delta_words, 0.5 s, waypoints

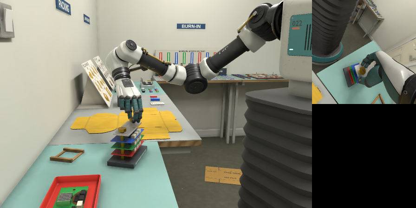R -81 260 922, 0 100 0, 47 0 -88, 36, tips 15 21 124, 23 72 125, 6 72 125, -10 40 66, -21 39 60. Base. Camera 1190, 0 22 97, 100 0 0

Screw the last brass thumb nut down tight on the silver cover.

R away 1 tipaway 0 close 21t500512500i500489500m500489500r500500500l500500500 B500500501
